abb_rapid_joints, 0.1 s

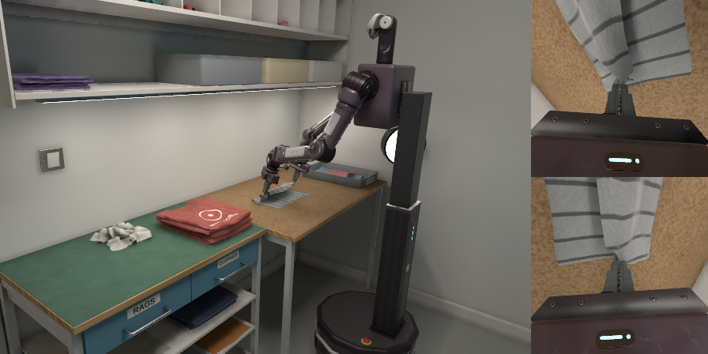R joints 66 19 -113 64 -39 -21 34, 558 -116 872, 31 0 -95, 93 17 31, 2. L joints 17 14 -25 68 -24 -58 -69, 564 165 872, 32 -1 -95, -86 42 -29, 2. Torso joints 942. Base. Camera -599 1765 1517, 57 -78 -28, -80 -60 3
T_ROB_R: MoveAbsJ [65.9,18.9,-112.9,63.8,-39.2,-21.0,33.6], vmax, fine, tool0;
T_ROB_R: g_MoveTo 1.7;
T_ROB_L: MoveAbsJ [17.0,13.9,-25.0,68.1,-23.8,-58.0,-68.6], vmax, fine, tool0;
T_ROB_L: g_MoveTo 1.7;
Set_torso [942.4];
Set_base [0.0,0.0,0.0];

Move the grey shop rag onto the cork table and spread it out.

T_ROB_R: MoveAbsJ [64.7,17.9,-112.2,61.7,-42.7,-18.1,33.6], vmax, fine, tool0;
T_ROB_R: g_MoveTo 0.0;
T_ROB_L: MoveAbsJ [17.1,12.6,-23.0,65.9,-27.0,-60.9,-68.3], vmax, fine, tool0;
T_ROB_L: g_MoveTo 1.9;
